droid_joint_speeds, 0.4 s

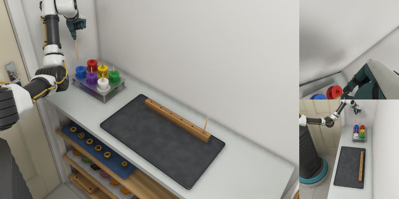R joints 56 27 71 12 -92 9, 608 -479 1144, -1 0 -100, 92 -39 -1, 0, tips 16 36 124, 17 51 125, 6 45 63, -10 43 56, -22 42 51. Torso joints 416. Base. Camera -585 -336 1815, 67 -31 -67, -38 -93 5

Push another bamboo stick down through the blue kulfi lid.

[-0.06, 0.01, 0.03, 0.02, 0.06, 0.02, 1.00, 0.000, 0.000, 0.000, 0.000, -0.003, 0.001, 0.000, 0.000, 0.000, 0.000, 0.000, 0.000, 0.000, 0.000, 0.000, 0.000, 0.000, 0.000, 0.000]
